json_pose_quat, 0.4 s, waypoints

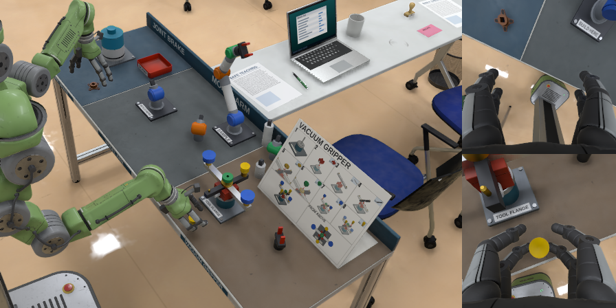R 533 -207 56, 56 -13 -82, -22 -98 0, 40, tips 18 -28 147, 18 28 147, -18 19 146, -18 -19 146. L 440 476 185, 3 0 -100, 53 -85 1, 126, tips 18 74 147, 18 -74 147, -18 -74 147, -18 74 147. Base. Camera -2 -1156 1400, 40 60 -70, 87 -50 7
{"right": {"position": [0.533, -0.207, 0.056], "rotation": [0.035, 0.947, -0.105, 0.300], "gripper": 0.040, "thumb": [0.018, -0.028, 0.147], "index": [0.018, 0.028, 0.147], "middle": [-0.018, 0.019, 0.146], "ring": [-0.018, -0.019, 0.146]}, "left": {"position": [0.440, 0.476, 0.185], "rotation": [0.003, 0.962, 0.274, 0.013], "gripper": 0.126, "thumb": [0.018, 0.074, 0.147], "index": [0.018, -0.074, 0.147], "middle": [-0.018, -0.074, 0.147], "ring": [-0.018, 0.074, 0.147]}, "base": [0.000, 0.000, 0.000]}

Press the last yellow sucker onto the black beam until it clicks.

{"right": {"position": [0.553, -0.195, 0.129], "rotation": [0.030, 0.950, -0.095, 0.297], "gripper": 0.039, "middle": [-0.018, 0.002, 0.139], "ring": [-0.018, -0.002, 0.139]}, "left": {"position": [0.440, 0.476, 0.186]}}
